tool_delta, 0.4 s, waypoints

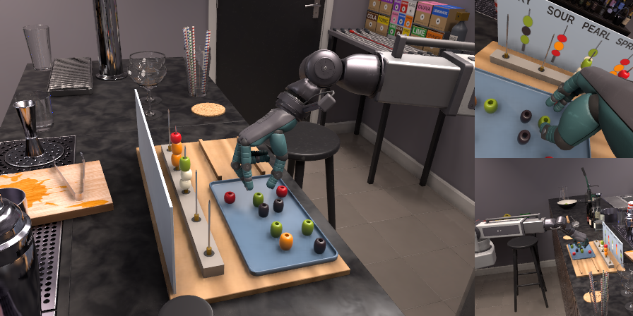R 56 403 671, 3 96 -29, -99 -1 -13, 26, tips 15 27 122, 23 68 123, 6 68 123, -9 31 78, -18 32 70. Base. Camera 471, 2 47 88, 100 -4 0

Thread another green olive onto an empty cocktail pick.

R490501532500500501501t500500500i500500500m500500500r500500499l500500501 B500500500
